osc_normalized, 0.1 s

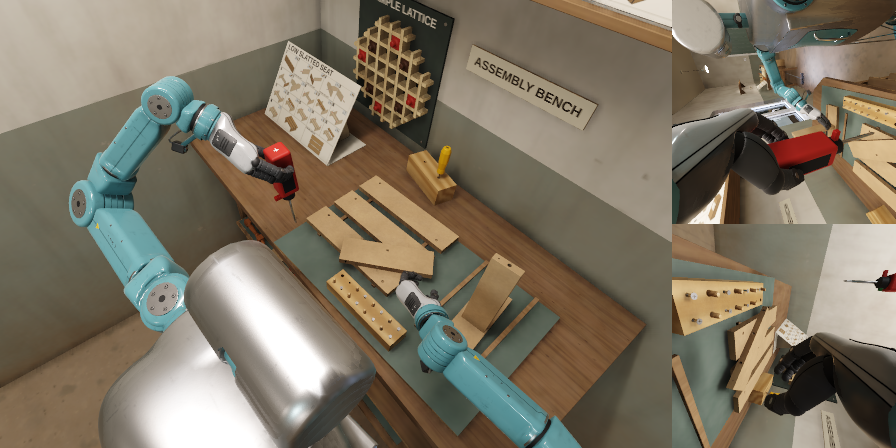R 502 12 167, 82 10 -56, -5 99 10, 30, tips 15 21 125, 24 66 126, 6 66 126. L 358 309 452, 76 -21 -61, 27 96 0, 36, tips 17 -21 124, 23 -72 126, 7 -72 125. Base. Camera 22 -173 959, 46 45 -77, 70 -72 0

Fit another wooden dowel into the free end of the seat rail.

[-0.043, 0.143, 0.006, 0.000, 0.163, -0.024, 0.53, 0.000, -0.031, -0.006, 0.000, 0.000, 0.000, 0.000, 0.000, -0.006, 0.000, 0.000, 0.000, 0.000, 0.000, 0.000, 0.58, 0.000, 0.000, 0.000, 0.000, 0.000, 0.000, 0.000, 0.000, 0.000, 0.000, 0.000, 0.000]
